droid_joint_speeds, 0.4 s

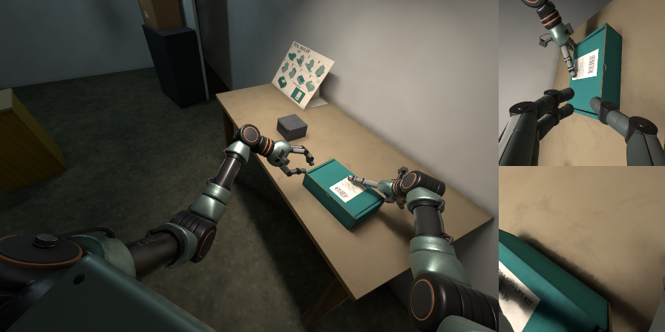R joints 48 -1 42 13 -57 89, 770 -179 52, 53 20 -82, 2 -97 -23, 126, tips 0 -102 125, 12 102 129, -12 102 129. L joints 33 4 75 57 -80 -41, 666 82 171, 36 -79 -50, -52 27 -81, 20, tips 0 19 145, 12 -18 146, -12 -18 146. Torso joints 771. Base. Camera 127 35 685, 63 30 -71, 43 -90 0

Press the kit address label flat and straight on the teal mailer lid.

[-0.16, 0.07, 0.44, 0.05, -0.28, 0.01, 0.00, 0.000, -0.003, 0.000, 0.000, 0.000, 0.000, 0.000, 0.000, 0.000, -0.01, 0.00, 0.03, 0.00, 0.00, 0.01, 0.84, 0.000, 0.000, 0.000, 0.000, 0.000, 0.000, 0.000, 0.000, 0.000, 0.001, 0.000, 0.000, 0.000]
